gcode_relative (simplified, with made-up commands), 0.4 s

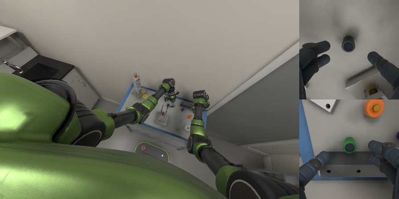R 580 -255 75, 0 0 -100, -9 100 0, 58, tips 0 -39 145, 12 37 146, -12 36 146. L 560 -1 75, 0 0 -100, -65 -76 0, 57, tips 0 37 145, 12 -37 147, -12 -37 147. Base. Camera 97 22 910, 46 17 -87, 34 -94 0

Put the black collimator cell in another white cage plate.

T1 G91 G1 X0.0 Y0.0 Z0.0 A0.0 B0.0 C0.0 S58.1
T2 G91 G1 X0.5 Y-0.9 Z-29.4 A0.1 B0.2 C0.1 S42.9
T2 M100 (thumb) 0.0 -6.4 -0.4
T2 M100 (index) 0.0 5.2 -0.5
T2 M100 (middle) 0.0 6.2 0.0
